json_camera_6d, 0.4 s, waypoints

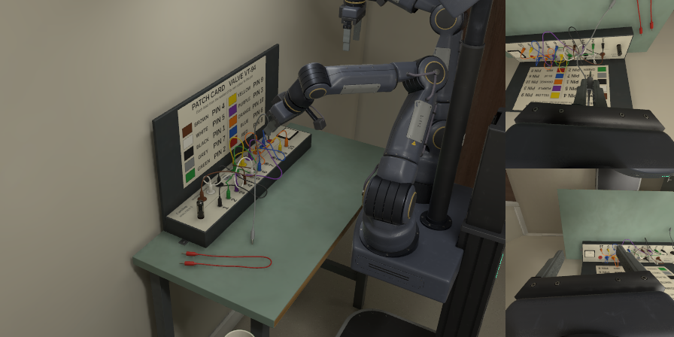R 320 -411 1861, 0 85 53, -42 48 -77, 100. L 50 -110 1579, -45 47 76, -66 40 -64, 10. Base. Camera 1110, 0 -85 -53
{"right": {"position": [0.320, -0.411, 1.861], "rotation": [0.905, 0.222, -0.362, -0.425, 0.481, -0.767], "gripper": 0.100}, "left": {"position": [0.050, -0.110, 1.579], "rotation": [0.602, 0.788, -0.132, -0.661, 0.398, -0.636], "gripper": 0.010}, "base": [0.000, 0.000, 0.000]}

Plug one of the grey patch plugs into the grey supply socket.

{"right": {"position": [0.320, -0.411, 1.862], "rotation": [0.905, 0.221, -0.363, -0.425, 0.481, -0.767], "gripper": 0.100}, "left": {"position": [-0.022, -0.101, 1.719], "rotation": [0.592, 0.798, -0.111, -0.660, 0.402, -0.635], "gripper": 0.000}, "base": [0.000, 0.000, 0.000]}
